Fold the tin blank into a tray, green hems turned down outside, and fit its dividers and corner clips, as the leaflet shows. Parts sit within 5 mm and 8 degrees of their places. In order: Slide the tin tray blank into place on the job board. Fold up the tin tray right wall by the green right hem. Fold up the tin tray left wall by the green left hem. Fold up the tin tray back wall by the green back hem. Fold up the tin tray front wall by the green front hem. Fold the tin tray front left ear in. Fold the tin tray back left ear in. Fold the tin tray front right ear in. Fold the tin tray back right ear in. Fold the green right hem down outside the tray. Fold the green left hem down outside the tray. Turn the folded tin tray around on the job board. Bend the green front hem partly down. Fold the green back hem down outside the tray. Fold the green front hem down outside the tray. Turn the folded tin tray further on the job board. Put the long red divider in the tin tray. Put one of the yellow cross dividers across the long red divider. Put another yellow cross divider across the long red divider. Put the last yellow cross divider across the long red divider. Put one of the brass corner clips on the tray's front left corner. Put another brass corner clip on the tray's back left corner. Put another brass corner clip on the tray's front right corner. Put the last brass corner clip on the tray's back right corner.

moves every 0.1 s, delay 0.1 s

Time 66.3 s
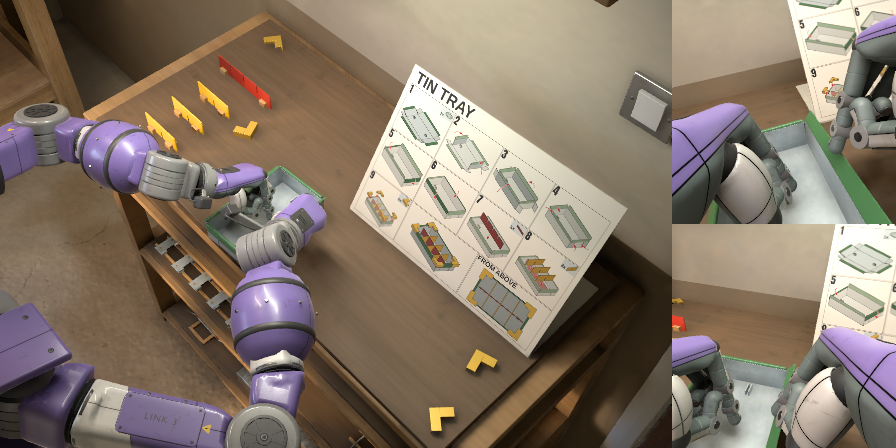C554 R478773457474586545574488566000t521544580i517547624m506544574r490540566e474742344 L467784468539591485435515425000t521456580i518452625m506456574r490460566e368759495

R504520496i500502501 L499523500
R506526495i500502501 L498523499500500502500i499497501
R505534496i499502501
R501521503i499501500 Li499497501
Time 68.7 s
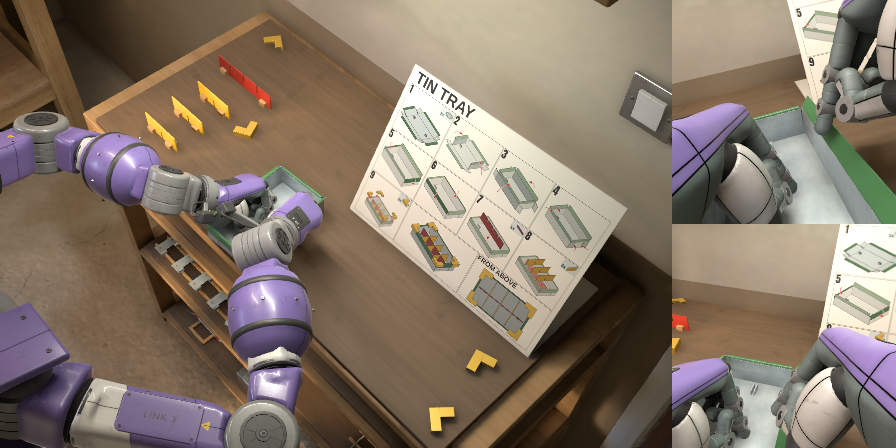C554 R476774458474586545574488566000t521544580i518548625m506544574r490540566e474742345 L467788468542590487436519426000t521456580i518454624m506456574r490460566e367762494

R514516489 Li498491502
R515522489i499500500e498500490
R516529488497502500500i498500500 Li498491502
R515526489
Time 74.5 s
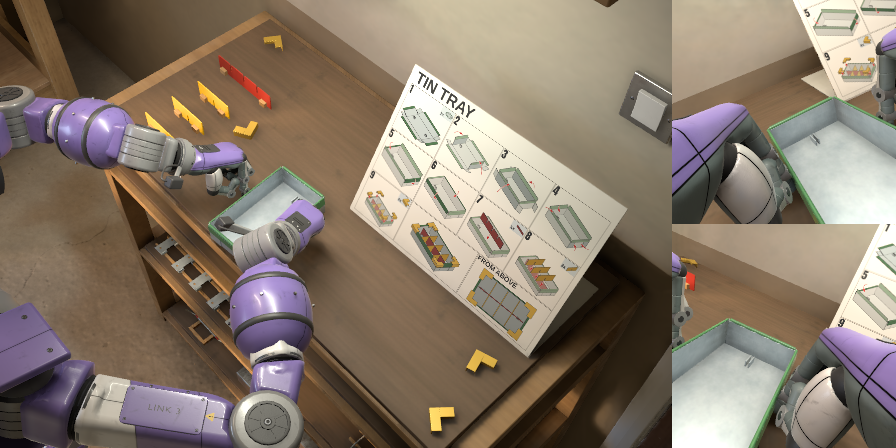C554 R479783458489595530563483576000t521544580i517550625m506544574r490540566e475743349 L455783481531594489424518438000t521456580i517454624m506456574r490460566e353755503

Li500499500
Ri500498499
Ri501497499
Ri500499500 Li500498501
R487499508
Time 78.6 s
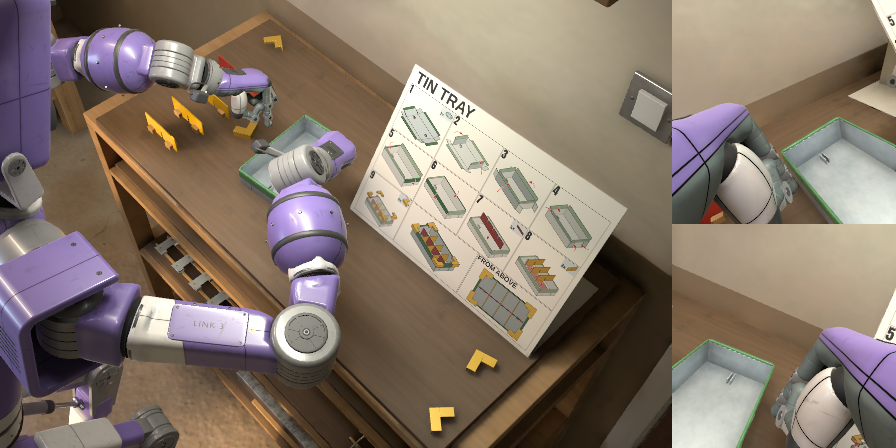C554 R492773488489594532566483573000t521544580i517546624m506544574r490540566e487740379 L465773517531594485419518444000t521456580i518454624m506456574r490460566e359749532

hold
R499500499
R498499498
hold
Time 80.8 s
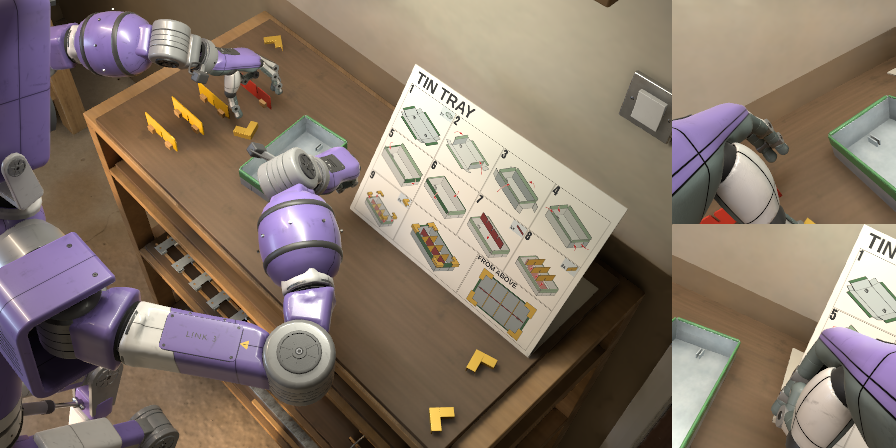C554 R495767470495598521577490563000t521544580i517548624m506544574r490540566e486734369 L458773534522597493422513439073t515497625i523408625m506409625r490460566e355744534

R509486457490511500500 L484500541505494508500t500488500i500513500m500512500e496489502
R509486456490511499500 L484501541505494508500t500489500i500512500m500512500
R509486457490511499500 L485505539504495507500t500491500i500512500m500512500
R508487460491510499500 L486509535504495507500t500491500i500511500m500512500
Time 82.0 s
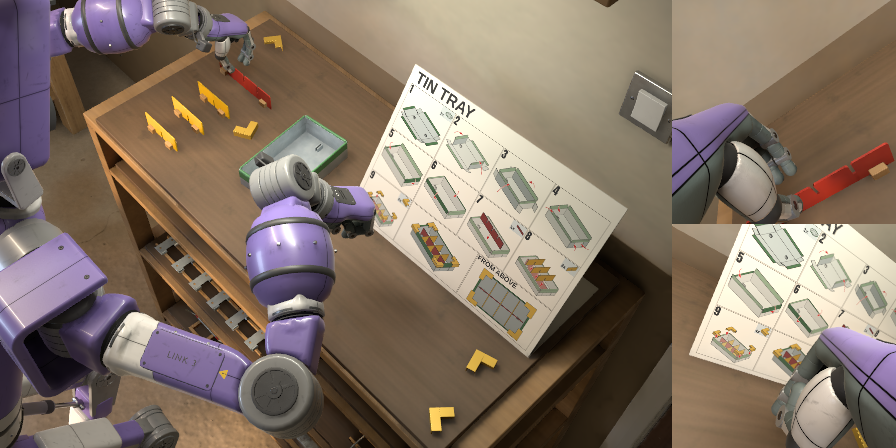C554 R502758440500600500591500542000t521544580i517548624m506544574r490540566e481728355 L447778562505600504429506430018t515470624i523437625m506437625r490460566e352741535

L501524499t500498501m500503501r500500501
L500515500i500503501m500503501
Lt500497500i500504500m500504500
Lt500495500i500505500m500505500
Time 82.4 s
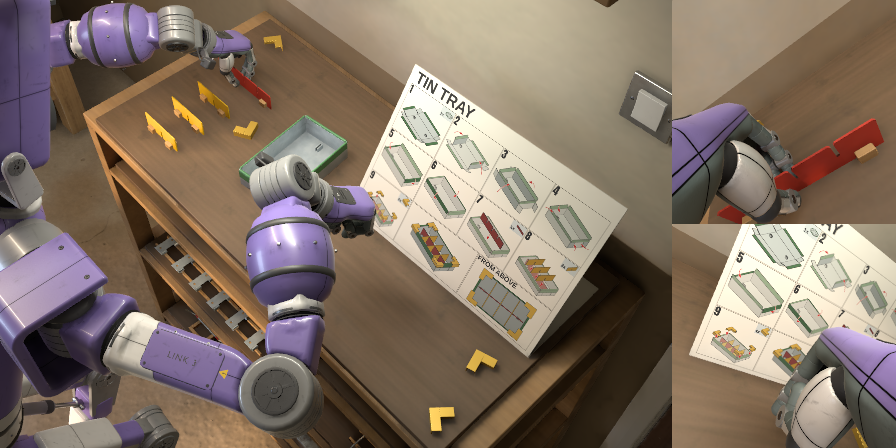C554 R502758440500600500591500542000t521544580i517548624m506544574r490540566e481728355 L447787562505600504429506430009t515465624i523441625m506442625r490460566e352745534

Li500505500m500505500
Lt500496500i500505500m500505500
Lt500499500i500501500m500501500
L500499500t500494498i499502499m500502498r500500499
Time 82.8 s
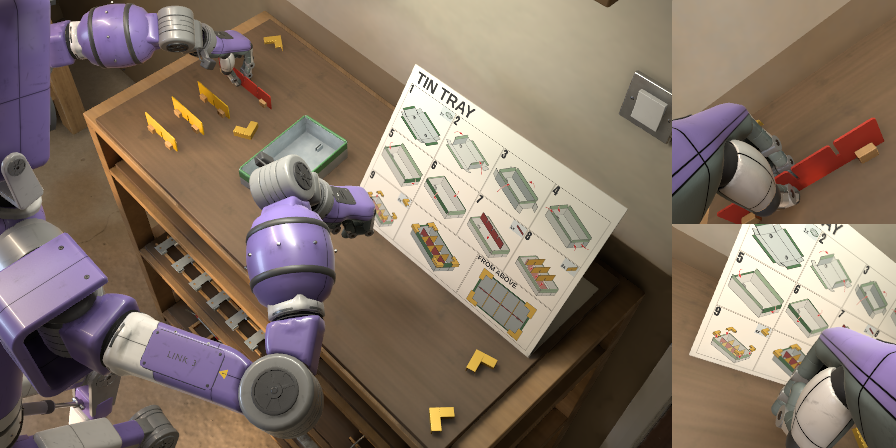C554 R502758440500600500591500542000t521544580i517548624m506544574r490540566e481728355 L447787562505600504429507430000t515462625i524447626m506447626r490460566e352745534

L500493500t501488496i499504498m499505497r500500497e501492502
L500483499t501486494i499506497m499507496e500490502
R500499500 L502469497500502500500t501487495r500500497e502487502
L504462493500505499500t501487495m500508496r500500497
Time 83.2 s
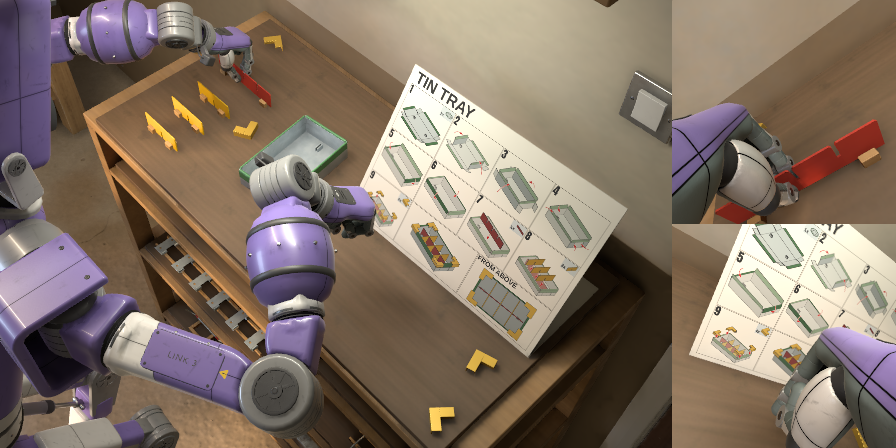C554 R502758440500600500591500542000t521544580i517548624m506544574r490540566e481728355 L447783562505600505429506430000t515460624i523448625m506447625r490460564e352743534

L507473486500510497500i498506498m500507497
L510489480500515496500r500500497
L512497478500517496500
L513500478500517496500r500499497
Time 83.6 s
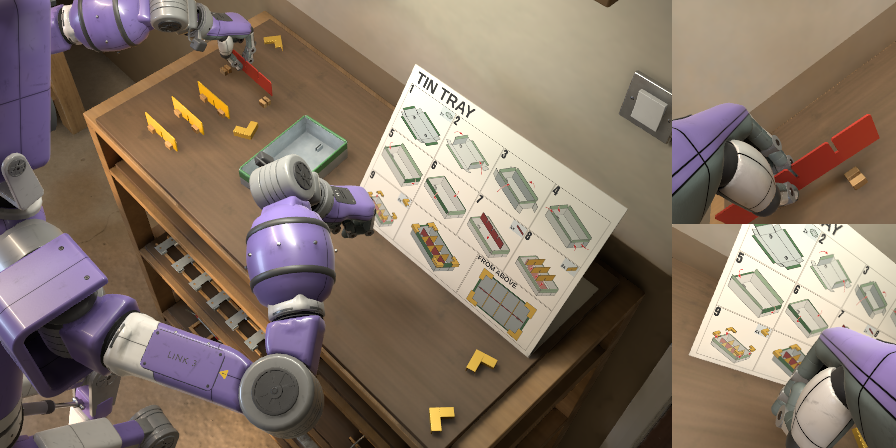C554 R502758440500600500591500542000t521544580i517548624m506544574r490540566e481728356 L450772556509600504420509441000t515460624i523447625m506448625r490459560e352739535

L513500477500517495500
L512500477499517495500
L512500478499517495500r500499498
L513500478500517495500e503503499
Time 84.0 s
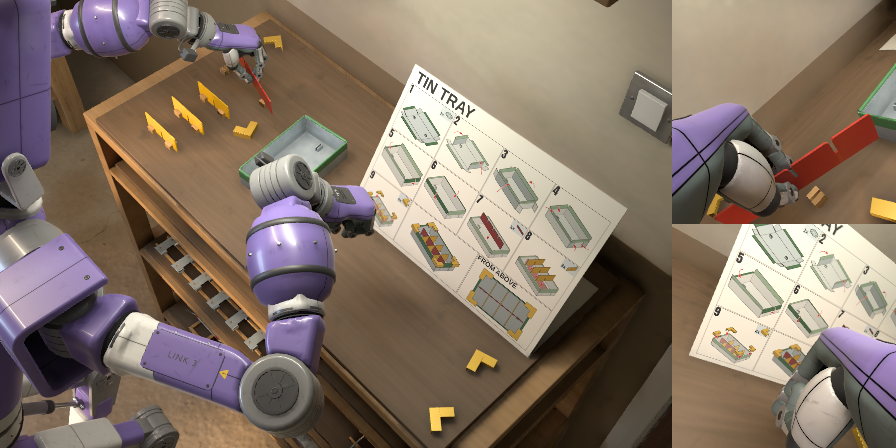C554 R502758440500600500591500542000t521544580i517548624m506544574r490540566e481728356 L456772546516599500408515464000t515460624i523447625m506448625r490459558e352742535

L513499478500516496500e505501499
L512499478500516496500
L512500478500517495500
L512500478499517495500
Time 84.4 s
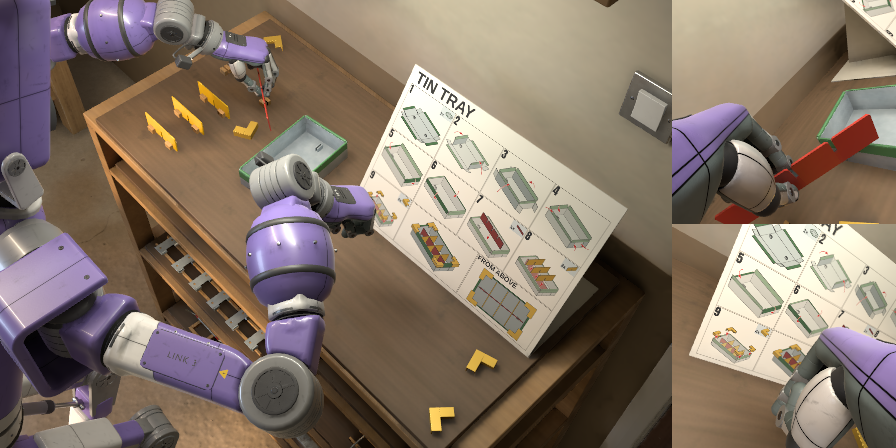C554 R502758440500600500591500542000t521544580i517548624m506544574r490540566e481728356 L462772536522597496403521488000t515460624i523447625m506448625r490458556e354743534

L513500478499517496500
L513500478500517496500
L512499478500516495500
L512499478500516495500
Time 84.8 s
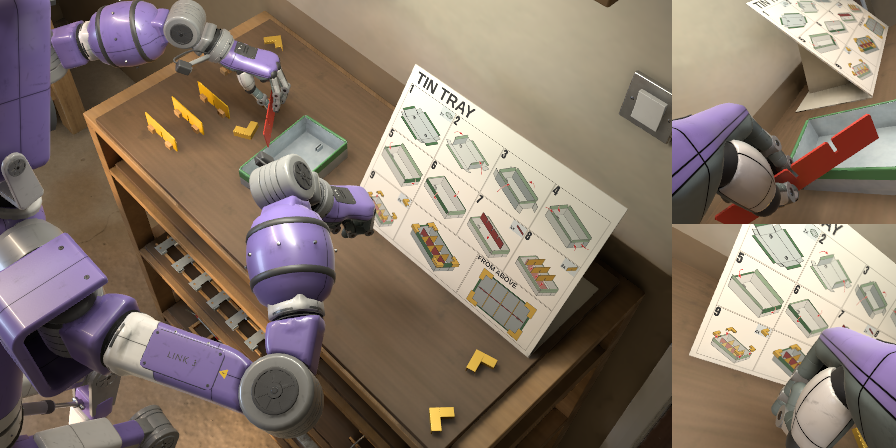C554 R502758440500600500591500542000t521544580i517548624m506544574r490540566e481728356 L468771526527596489405528513000t515460624i523447625m506448625r490458556e360746533

L513500478500517495500
L513500478500517496500
L512500478500517496500
L513501478500517496500e522503491
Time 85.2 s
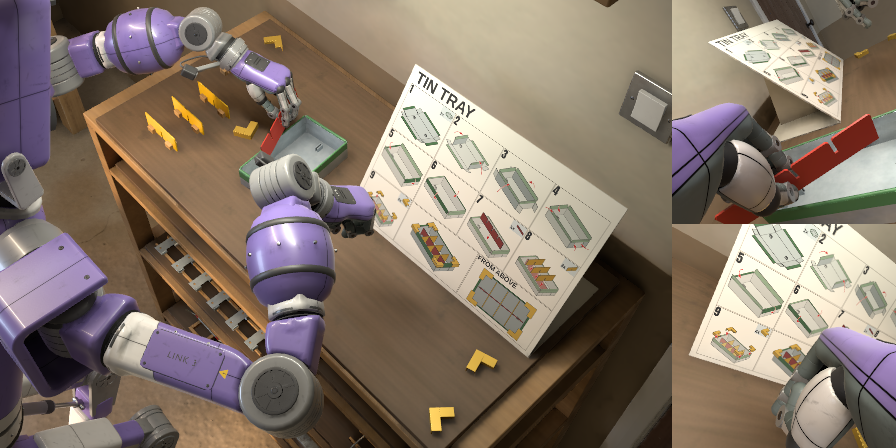C554 R502758440500600500591500542000t521544580i517548624m506544574r490540566e481728356 L473771516530594482413534536000t515460624i523447625m506448625r490458556e367750530

L513505479500516496500
L511507482500514496500
L506506489500508497500
hold
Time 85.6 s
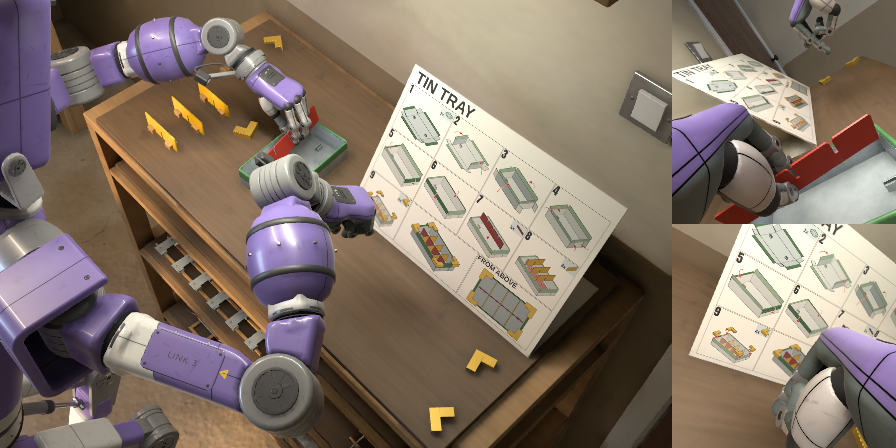C554 R502758440500600500591500542000t521544580i517548624m506544574r490540566e481728356 L479773506530592474427540556000t515460624i523447625m506448625r490458556e377752525

L500500500
hold
L500501500500501500500
L499504500499505499500
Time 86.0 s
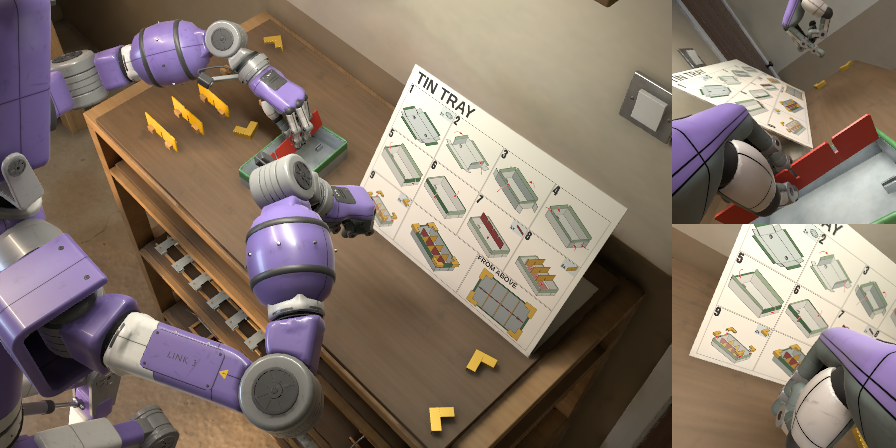C554 R502758440500600500591500542000t521544580i517548624m506544574r490540566e481728356 L479774505531592474429540558000t515460624i523447625m506448625r490458556e378753524

L499510501497508498500
L500520501498506498500
L500527500
L499521500500501500500
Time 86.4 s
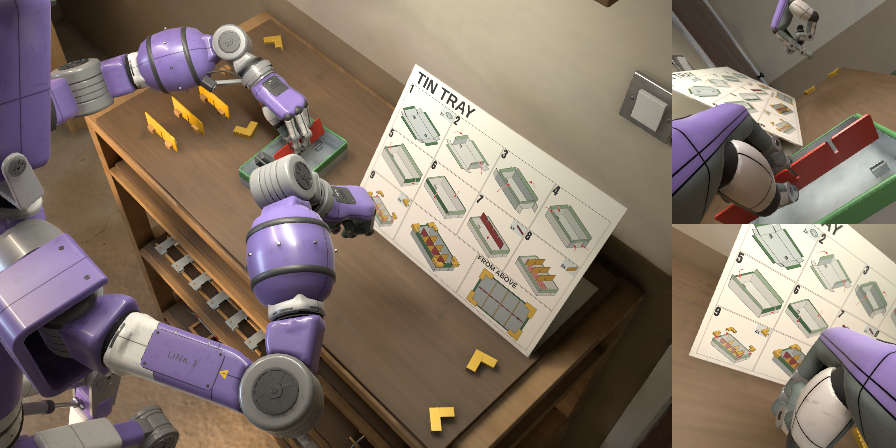C554 R502758440500600500591500542000t521544580i517548624m506544574r490540566e481728356 L479780505530590469435543562000t515460624i523447625m506448625r490458556e380755522

L499512501
hold
L499502501501500501500
L500501500503500503500
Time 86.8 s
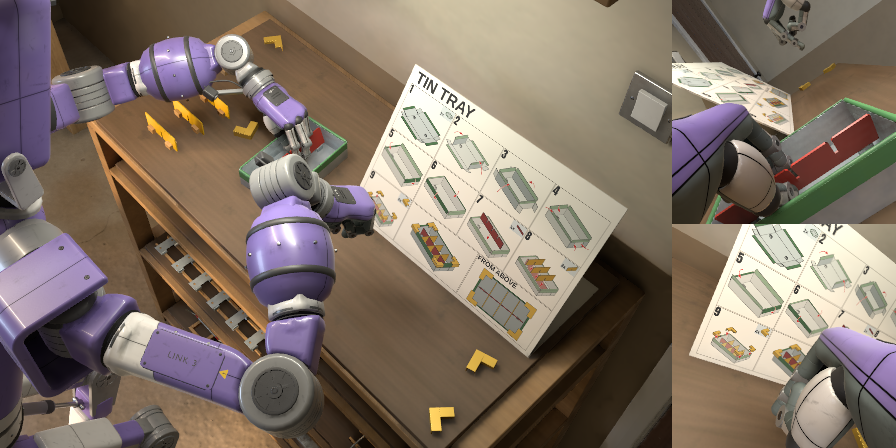C554 R502758440500600500591500542000t521544580i517548624m506544574r490540566e481728356 L479784505530590469435543563000t515460624i523447625m506448625r490458556e380758521

L501501499505500506500
L502500498508500510500
L504500497511500513500e515477499
L505501496512500514500e518476496
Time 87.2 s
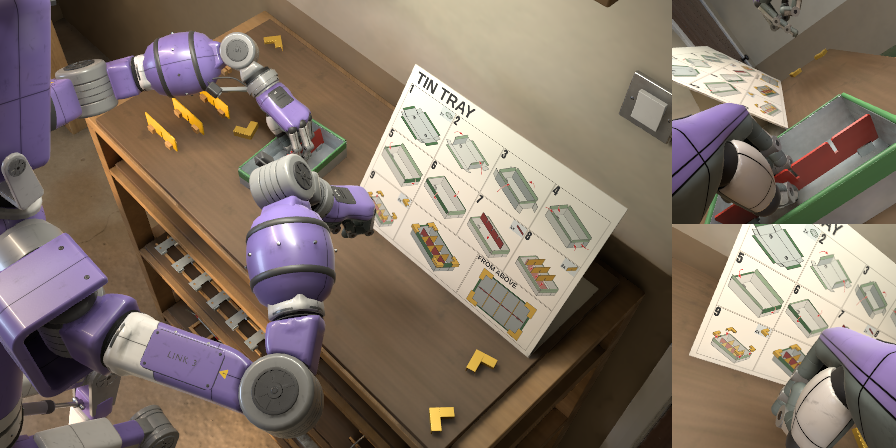C554 R502758440500600500591500542000t521544580i517548624m506544574r490540566e481728356 L479785505519596478431529566000t515460624i523447625m506448625r490458556e383755521

L504501496512500513500e518479494
Re500496499 L503502497508500508500e512487495
L501503499
hold
